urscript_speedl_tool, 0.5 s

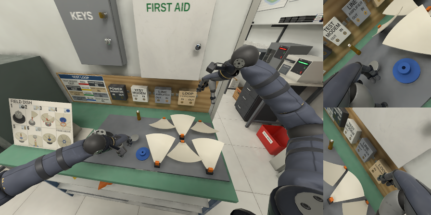R 218 279 465, 0 100 0, -30 0 96, 96, tips 15 -12 123, 21 106 124, 4 106 125, -13 107 122, -28 104 102. L -200 549 333, 1 100 0, -31 1 -95, 52, tips 15 -14 124, 24 -80 125, 6 -80 126, -10 -40 66, -21 -39 60. Base. Camera 1469, 0 61 79, 100 0 0

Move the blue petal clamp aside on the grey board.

speedl(in_tool([0.000, 0.000, 0.000, 0.00, 0.00, 0.00]), a=5) # right
rq_move(0) # right
set_thumb([0.000, 0.000, 0.000]) # right
set_index([0.000, 0.000, 0.000]) # right
set_middle([0.000, 0.000, 0.000]) # right
set_ring([0.000, 0.000, 0.000]) # right
set_little([0.000, 0.000, 0.000]) # right
speedl(in_tool([0.067, -0.028, 0.002, 0.01, 0.10, -0.61]), a=5) # left
rq_move(119) # left
set_thumb([0.000, 0.000, 0.000]) # left
set_index([0.000, 0.000, 0.000]) # left
set_middle([0.000, 0.000, 0.000]) # left
set_ring([0.000, 0.000, 0.000]) # left
set_little([0.000, 0.000, 0.000]) # left
set_base([0.000, 0.000, 0.000])
